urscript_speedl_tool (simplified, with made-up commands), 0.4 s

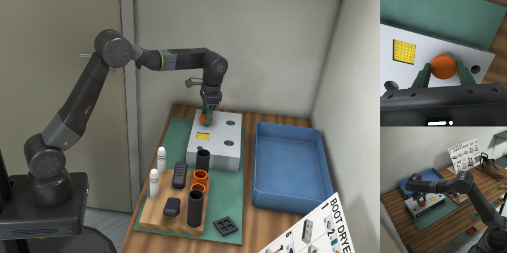R 99 766 1231, -7 100 -1, -21 0 98, 51. Base. Camera 1673, 3 55 83, 100 -5 0

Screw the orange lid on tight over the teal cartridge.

speedl(in_tool([0.007, -0.001, 0.010, 0.00, -0.07, 0.02]), a=5)
rq_move(148)
set_base([0.000, 0.000, 0.000])
